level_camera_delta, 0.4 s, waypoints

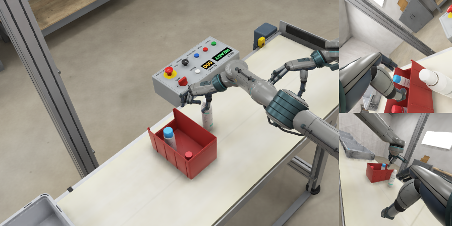R 302 1045 1064, -43 85 -32, -90 -37 22, 93, tips 15 -10 122, 21 103 119, 4 105 123, -13 105 119, -28 101 98. L -42 1075 1039, -36 91 -21, 92 30 -27, 66, tips 15 -7 122, 24 -88 123, 6 -88 123, -8 -32 79, -18 -32 70. Camera 1266, -9 72 68, 99 12 0

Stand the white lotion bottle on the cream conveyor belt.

R500500500 L477513490472521507501t499501500i500500500m500500500r500500500l501500500
